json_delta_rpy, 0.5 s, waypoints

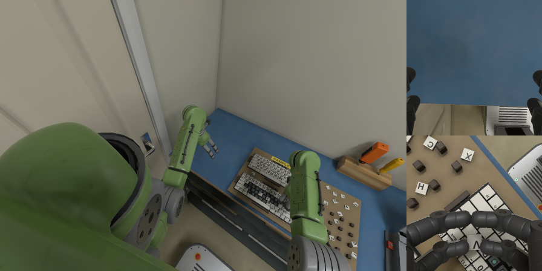R 494 -145 59, -21 -29 -93, -78 62 -1, 0, tips 18 -10 128, 18 5 127, -18 13 131, -18 -14 132. L 489 332 134, 21 0 -98, 0 -100 0, 126, tips 18 74 147, 18 -74 147, -18 -74 147, -18 74 147. Base. Camera 97 46 780, 53 38 -75, 58 -81 0

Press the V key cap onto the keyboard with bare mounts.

{"right": {"position": {"x": -33.0, "y": 127.5, "z": -15.7}, "rotation": {"roll": 0.6, "pitch": 0.4, "yaw": -45.8}, "grip": 0.04, "thumb": {"thumb_x": 0.0, "thumb_y": -2.4, "thumb_z": 0.8}, "index": {"index_x": 0.0, "index_y": 3.9, "index_z": 1.6}, "middle": {"middle_x": 0.0, "middle_y": -5.0, "middle_z": -3.0}, "ring": {"ring_x": 0.0, "ring_y": 5.0, "ring_z": -3.0}}, "left": {"position": {"x": 0.0, "y": 0.0, "z": -0.1}, "rotation": {"roll": -0.1, "pitch": 0.0, "yaw": 0.0}}, "base": {"forward": 0.1, "left": 0.1, "turn_left": 0.0}}
